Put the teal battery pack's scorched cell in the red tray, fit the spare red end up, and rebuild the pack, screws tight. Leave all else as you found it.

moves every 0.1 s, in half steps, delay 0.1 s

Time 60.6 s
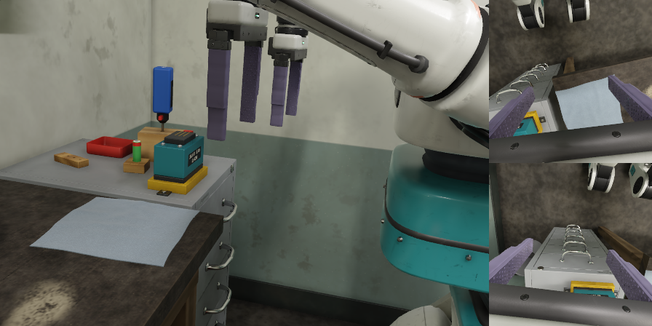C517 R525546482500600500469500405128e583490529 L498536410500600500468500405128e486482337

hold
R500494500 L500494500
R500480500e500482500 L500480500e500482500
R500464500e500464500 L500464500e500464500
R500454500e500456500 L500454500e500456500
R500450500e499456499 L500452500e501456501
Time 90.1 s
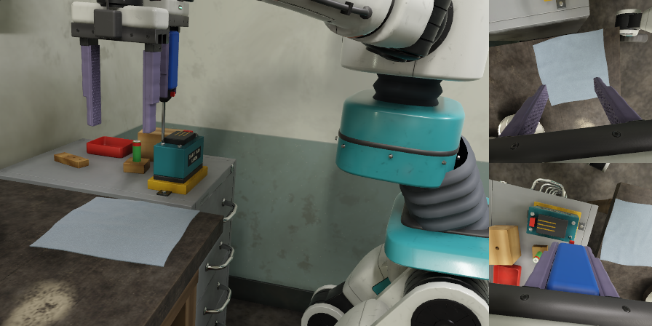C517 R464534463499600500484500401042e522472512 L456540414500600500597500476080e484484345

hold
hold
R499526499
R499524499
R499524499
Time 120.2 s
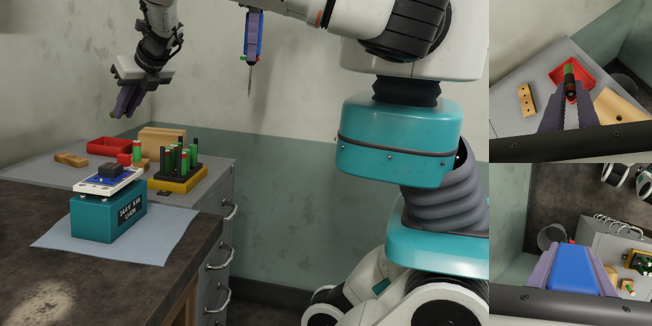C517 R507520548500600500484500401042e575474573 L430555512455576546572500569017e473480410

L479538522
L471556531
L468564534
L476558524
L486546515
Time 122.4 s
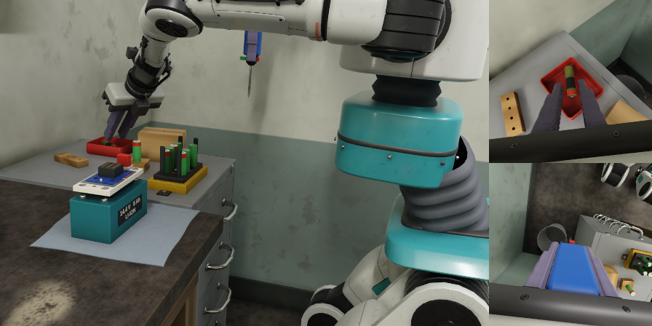C517 R508521548500600500484500401042e575474573 L424567517457577547574501567027e474487417

L534462448478544493500
L537482440471554491500
L537488437471556491500
L539488435471556491500
L537488434468558491500
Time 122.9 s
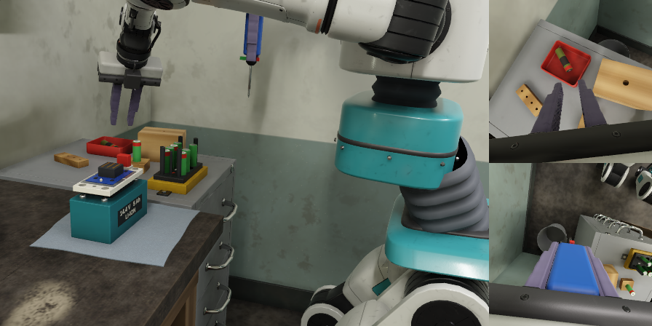C517 R507520548500600500484500401042e575474573 L433558502481589541595507529027e471483404

L536488435469556490500
L536490438471552491500
L528490445475544493500
L521492460482534495500
L513496475488520495500
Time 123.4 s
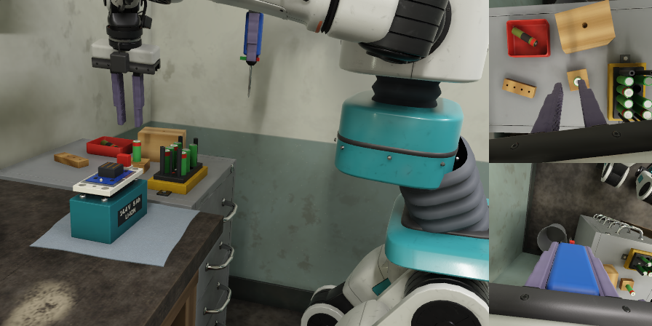C517 R507520548500600500484500401042e575474573 L442554486502598521598502481027e471481404

L505498490495508497500
L501500499
hold
hold
L504520510500500500515
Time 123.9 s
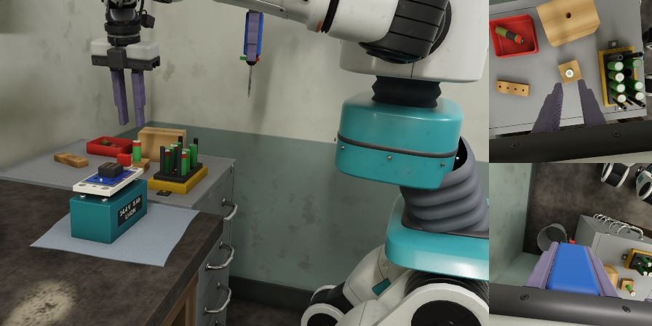C517 R507520548500600500484500401042e575474573 L443554484504598517597500475027e472481404

L505542520
L504554523
L503552521
L505544514
L501532507
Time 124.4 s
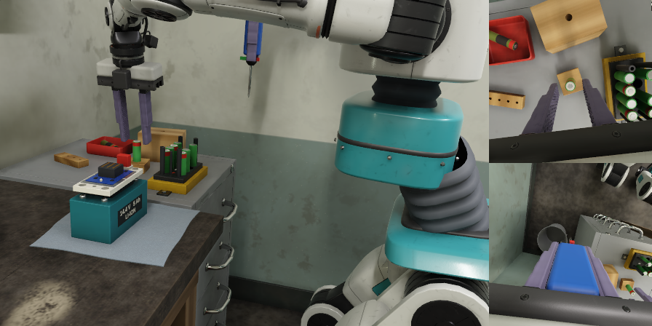C517 R507520548500600500484500401042e575474573 L445567489505598517597500475042e472489410

L500516503
L500506500
hold
hold
L500498500500500500471
hold
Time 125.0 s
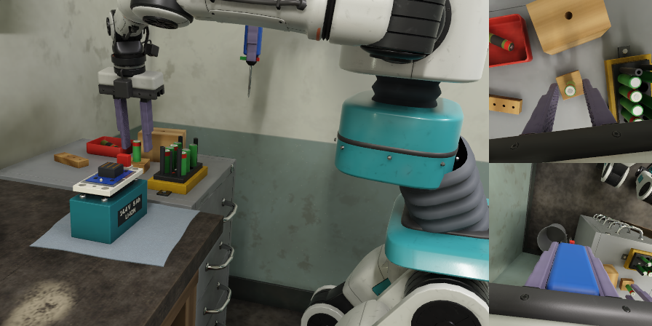C517 R507520548500600500484500401042e575474573 L445569490504598517597500475042e472490411

hold
L500500500
hold
hold
L500498500
L500488500500500500494
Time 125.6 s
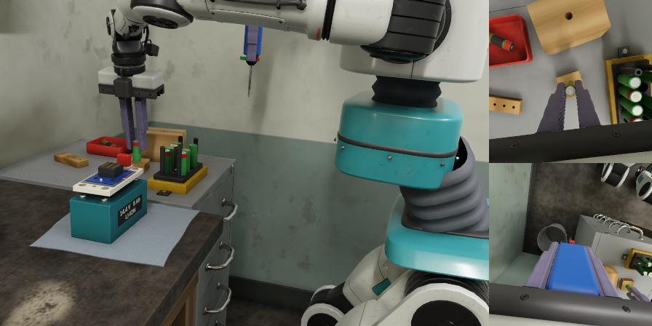C517 R507520548500600500484500401042e575474573 L445569490505598517597500475017e472490411

L500478500
L500474500
L500476500
L500486500
hold
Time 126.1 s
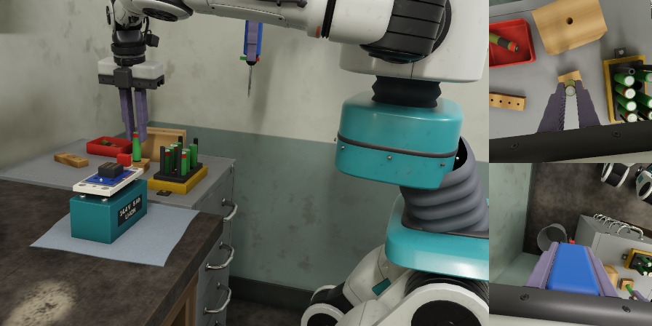C517 R507520548500600500484500401042e575474573 L444564490504598517597500475017e472487410

hold
L501476499
L501448499
L507424496
L517418492
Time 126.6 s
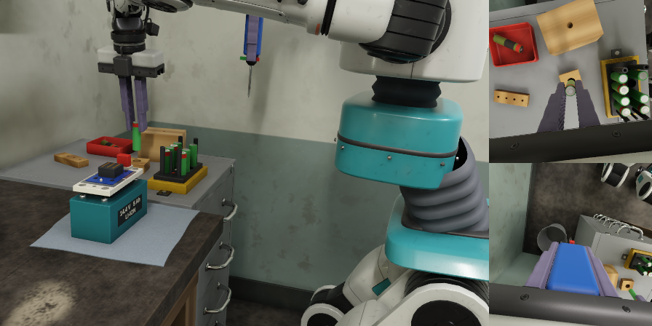C517 R507520548500600500484500401042e575474573 L445554489504598517597500475017e472482409

L545442481e500454465
L574474469
L587492462
L588498464
L585500463
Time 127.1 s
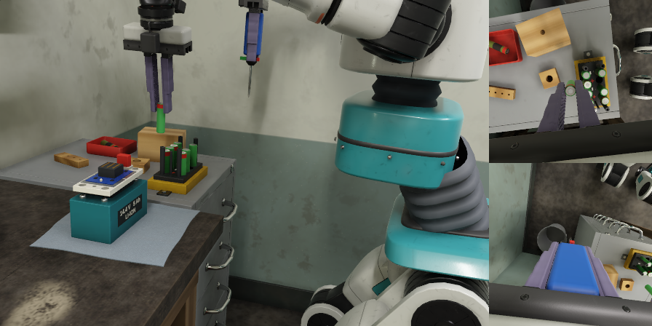C517 R507520548500600500484500401042e575474573 L464546482503598517597501475017e472473396

L578504467
L551514479
L525524491
L506518497
L501506499
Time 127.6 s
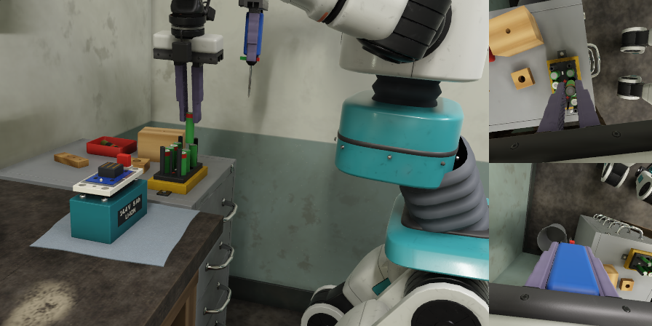C517 R507520548500600500484500401042e575474573 L475549477504598517597500475017e472473390

hold
hold
L500526500
L500550500e495518507
L500558500e495518507
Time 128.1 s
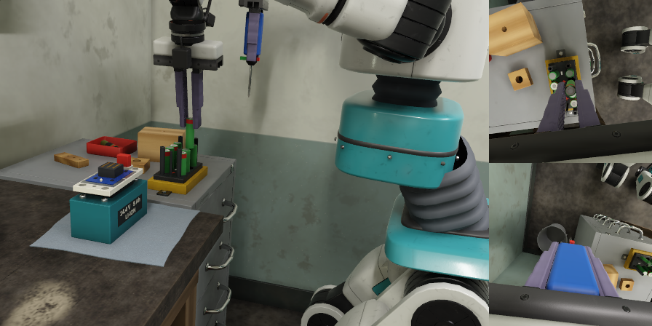C517 R507520548500600500484500401042e575474573 L476555476505598517597500475017e472475391

L500550500
L500540500
L500532500
L500526500
L500522500
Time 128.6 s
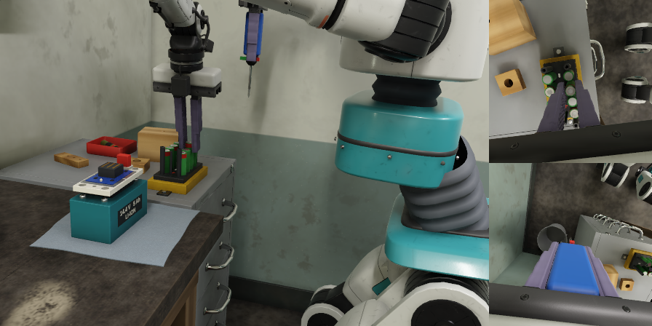C517 R507520548500600500484500401042e575474573 L475566476505598517597500475017e471479392

L500512500
L500504500
hold
hold
L500502500500500500510
L500502500500500500509
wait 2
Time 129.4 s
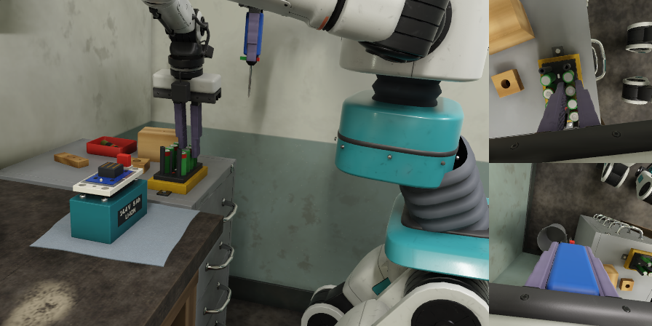C517 R508520548500600500484500401042e575474573 L475567477504598517597500475021e470480393

hold
hold
L500488500
L500470500
L500456497494498503500
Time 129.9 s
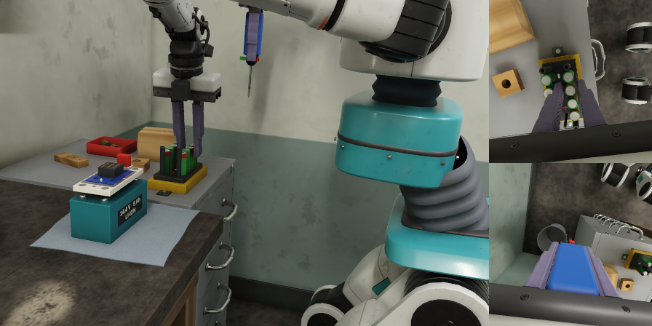C517 R507520548500600500484500401042e575474573 L475565477504598517597500475026e471479392

L499448496484498503500
L499452496478500506500
L499464493478502506500
L500478494484500503500
L500490497493500501500
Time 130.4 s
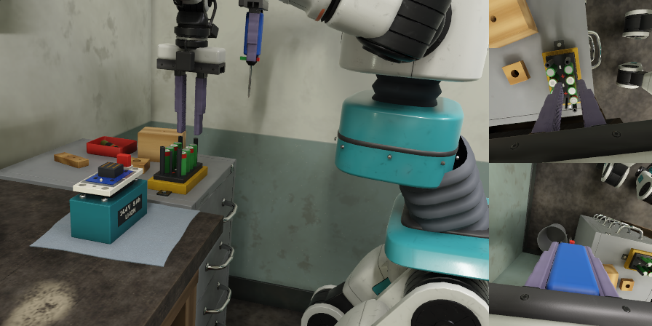C517 R507520548500600500484500401042e575474573 L475554475500600501597500476026e473471401

hold
hold
hold
L490500474500500500540
L480498445500500500540
L472496421500500500540e500492425
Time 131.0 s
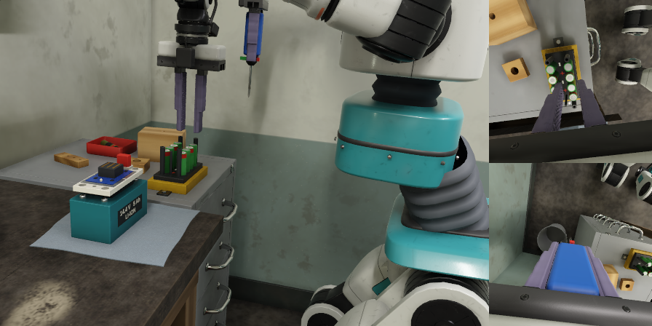C517 R508521548500600500484500401042e575474573 L474553471500600500597500475026e473471395

L468496408500500500540
L465494405500500500540
L466494402497500500530
L466494402
L467496403
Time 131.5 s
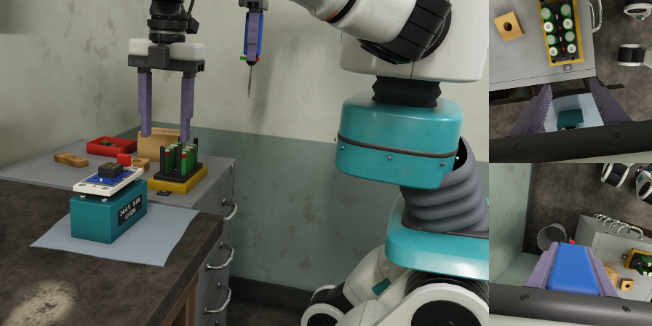C517 R507520548500600500484500401042e575474573 L464552446500600500597500475066e475472369

L466498402500498500500e528508418
L464498403
L468498408499498499500
L471500413497496500500
L475500434
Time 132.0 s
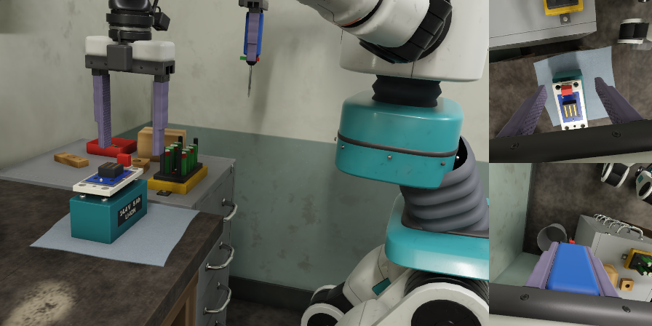C517 R507520548500600500484500401042e575474573 L455551419500600501597500477084e484476348

L484500455
L493500477
hold
hold
L500500500500498500500
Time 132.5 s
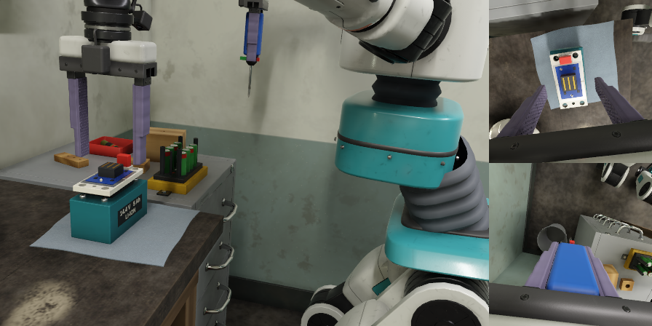C517 R507520548500600500484500401042e575474573 L452551411500600500597500478084e486478344

hold
L500504500
L499526501
L499550501
L499554501
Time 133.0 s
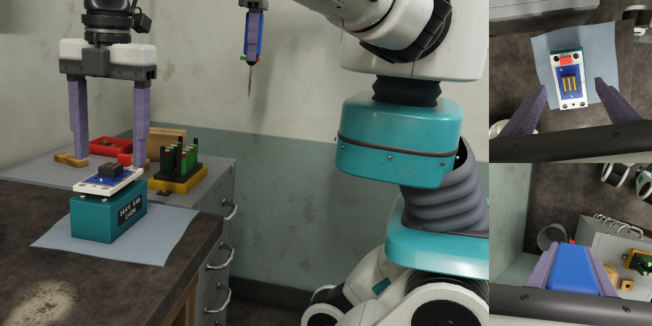C517 R508520548500600500484500401042e575474573 L452555411500600500598500479084e486480345

L500542500e496508504
L500522500e499502501
L500506500e500500500
Le501496499
hold
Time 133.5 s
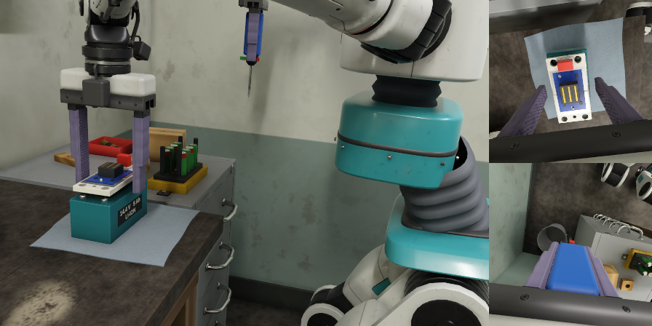C517 R507520548500600500484500401042e575474573 L452563411500600500598500479084e485481345

hold
L500500500500500500469
hold
hold
hold
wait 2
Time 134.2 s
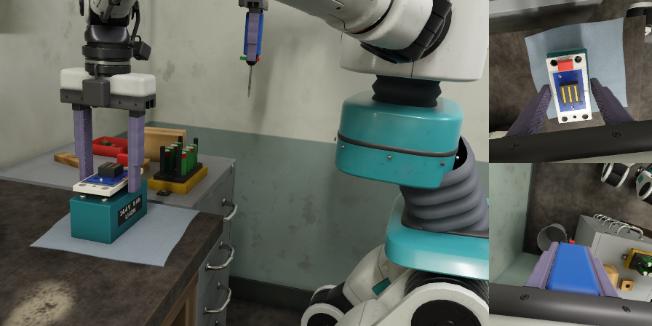C517 R507520548500600500484500401042e575474573 L452563411500600500598500479057e485480345

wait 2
L500498500500500500494
L500490500
L500482500
L500478500
L500482500
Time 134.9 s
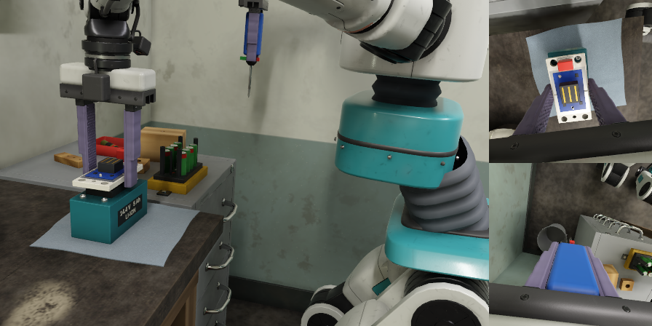C517 R507520548500600500484500401042e575474573 L452560411500600500598500479057e485480345

L500490500
L500496500
hold
hold
L507492526
L517486555
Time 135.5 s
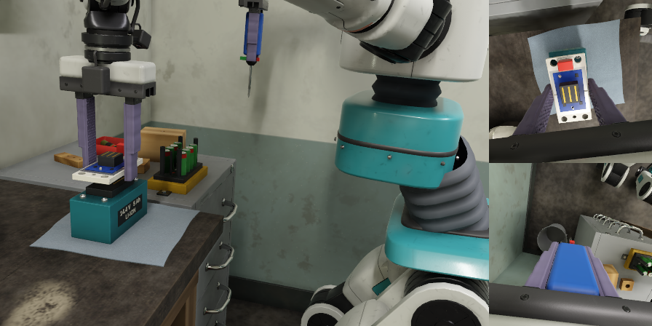C517 R507520548500600500484500401042e575474573 L452558412500600500598500479057e485479346

L524488578499502499500
L528496594500502500500
L527500599e466482579
L529500601503502500500e472482582
L530500599
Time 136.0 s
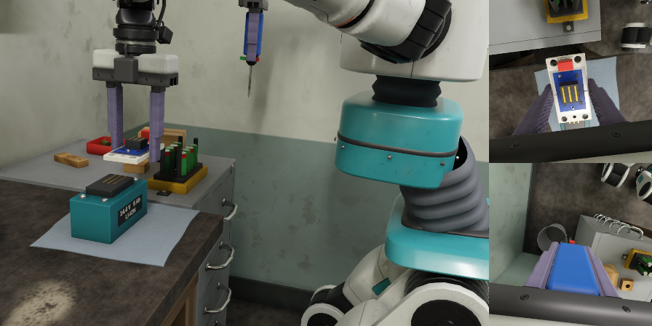C517 R507520548500600500484500401042e575474573 L459556436500600499597500478057e476474367

L529502598
L529502598500502500500
L529500601
L527500596
L525504588e503498581
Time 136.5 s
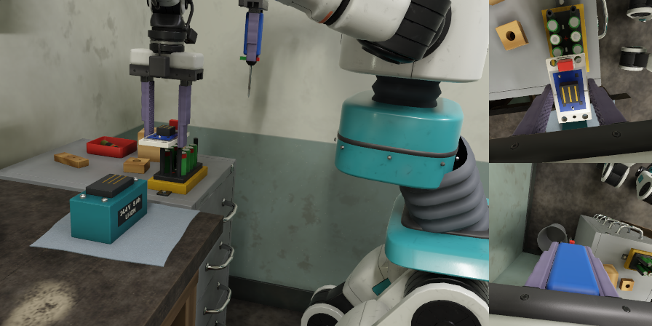C517 R507520548500600500484500401042e575474573 L467557463500600499597500476057e472474393

L518512559503502500500
L508520530
L502516511
hold
hold
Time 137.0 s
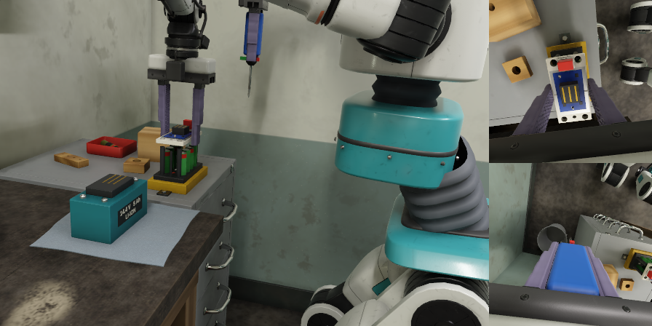C517 R507520548500600500484500401042e575474573 L470560475500600500597500475057e472475401

hold
L499506499
L499512499
L500510500
L500506500
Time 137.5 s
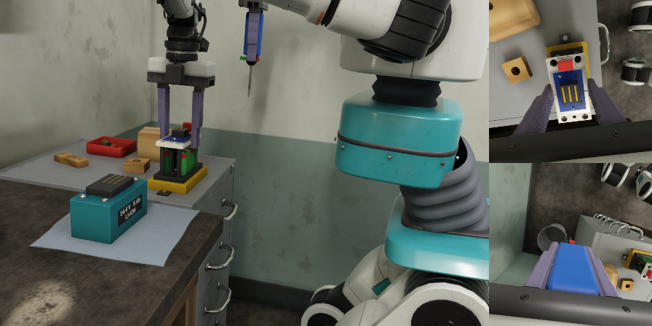C517 R507520548500600500484500401042e575474573 L470562475500600500597500475057e472476402

hold
L500502497
L501502499
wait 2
L501502501
L500502500
hold
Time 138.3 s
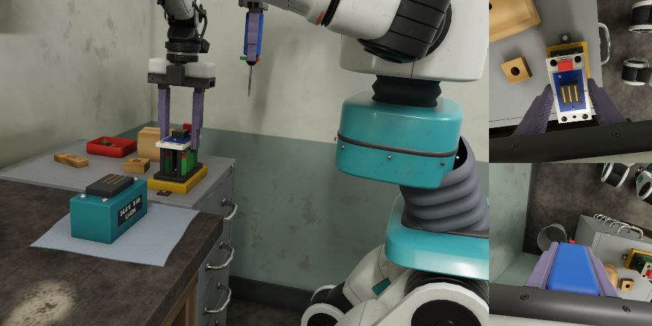C517 R507520548500600500484500401042e575474573 L470562475500600500597500475057e472476402

L500504500
hold
hold
L501502499
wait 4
L500504500
hold
hold
L501502499
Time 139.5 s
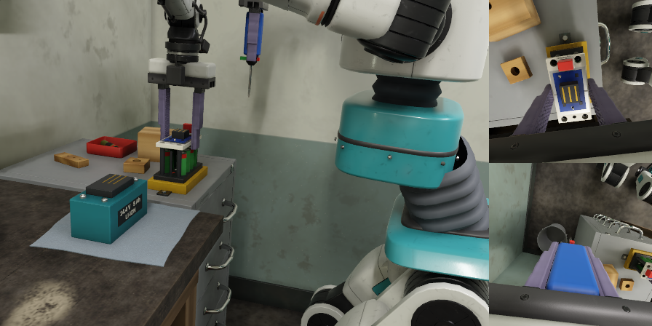C517 R508520548500600500484500401042e575474573 L470562475500600500597500475057e472476402

hold
L501502501
hold
L499502501
L497502500
L499498499
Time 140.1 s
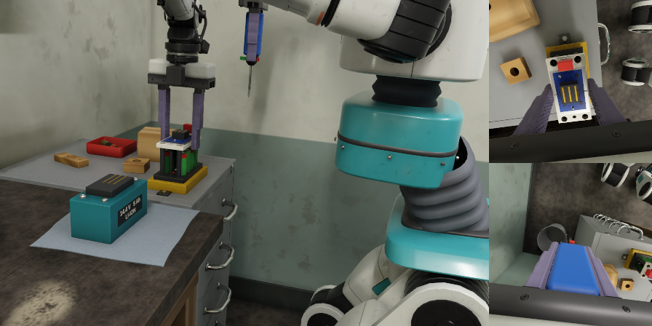C517 R507520548500600500484500401042e575474573 L470563475500600500597500475057e472476402

L500498497
hold
L501500499
hold
L500502500
hold
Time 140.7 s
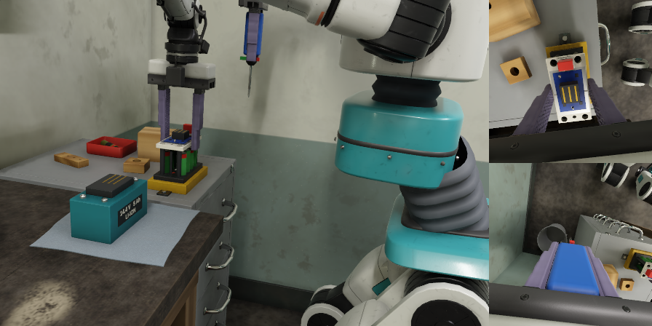C517 R507520548500600500484500401042e575474573 L470563475500600500597500475057e472476401

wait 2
L500502500
L500506500
L500510500
L500510500
L500510500
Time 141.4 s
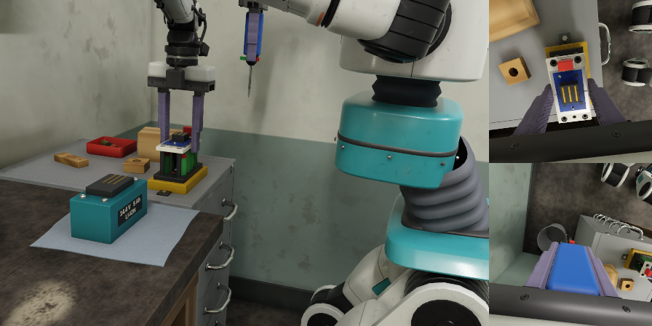C517 R507520548500600500484500401042e575474573 L470565475500600500597500475057e472477402

L500510500
L500508500
hold
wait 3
L500502500500500500540
L500502500500500500540
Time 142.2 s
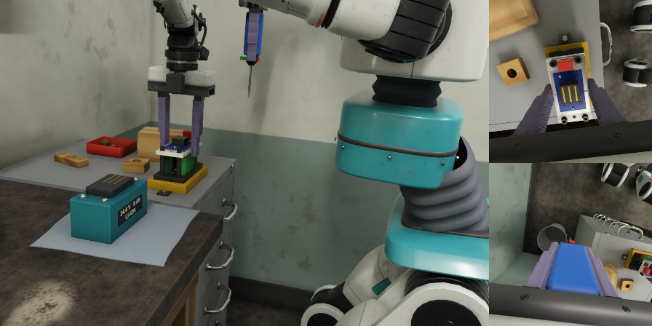C517 R508520548500600500484500401042e575474573 L470566475500600500597500475057e472478402

L500502500500500500540
L500502500500500500528
hold
hold
L501486499
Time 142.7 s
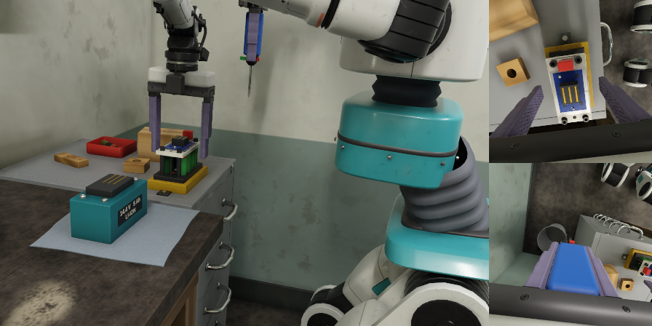C517 R507520548500600500484500401042e575474573 L470566475500600500597500476097e472478402

L501460499
L497446484
L488448457
L480464430
L476482414e503488417
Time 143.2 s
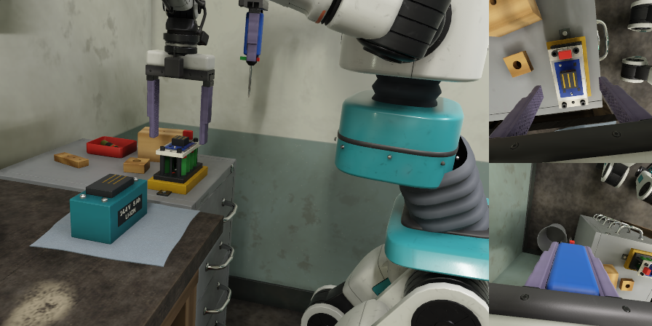C517 R507520548500600500484500401042e575474573 L468556468499600501597501475098e472473392

L474496405499500499500e507492413
L473500404
L473502404
L473502404
L473504404
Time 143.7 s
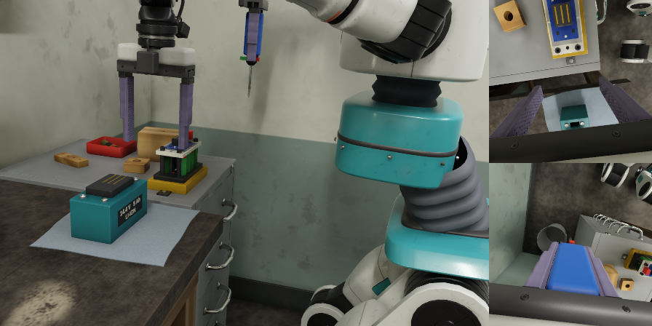C517 R507520548500600500484500401042e575474573 L461555442500600501597500475098e476474367

L474506405497498500500
L474508408497496500500
L474510411e533512435
L478510425500498500500
L484506447
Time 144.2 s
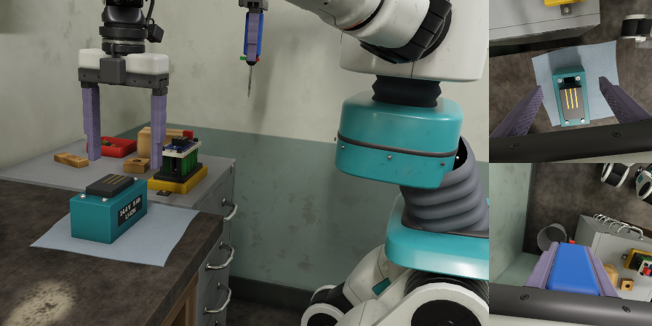C517 R507520548500600500484500401042e575474573 L454557417500600500597500477098e484478347

L492504467499498501500
hold
L500500497
hold
hold
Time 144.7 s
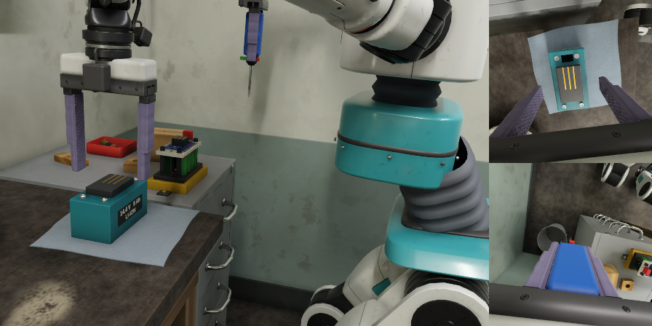C517 R507520548500600500484500401042e575474573 L452557411500600500598500478098e486479344

L500520500
L499542501500502500500
L499558501500504500500
L500562500500504500500
L500550500
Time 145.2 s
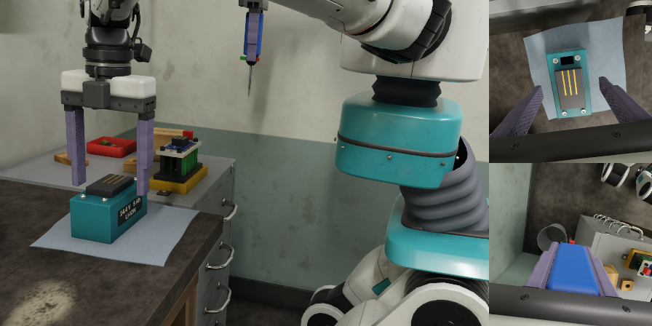C517 R507520548500600500484500401042e575474573 L452567411500600500597500476098e484483346

L500534500
L500518500
hold
hold
hold
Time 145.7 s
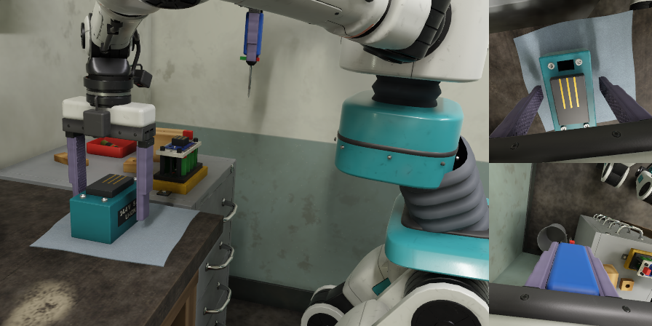C517 R507520548500600500484500401042e575474573 L452574411500600500597500476098e483485346

L500500500500500500460
L500500500500500500460
L500500500500500500460
hold
L500500500500500500460
L500500500500502500460
L500500500500500500490
